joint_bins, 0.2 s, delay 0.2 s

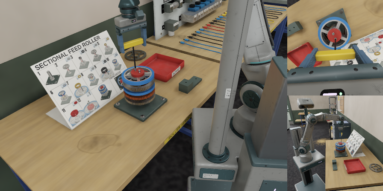R joints -43 18 36 86 -11 80 -139, 220 461 291, 0 0 -100, -63 77 0, 89. Torso joints 460. Base. Camera -630 281 682, 79 15 -59, 13 -99 -7

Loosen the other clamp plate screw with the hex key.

118 127 115 128 131 128 210 184 128 128 128 128
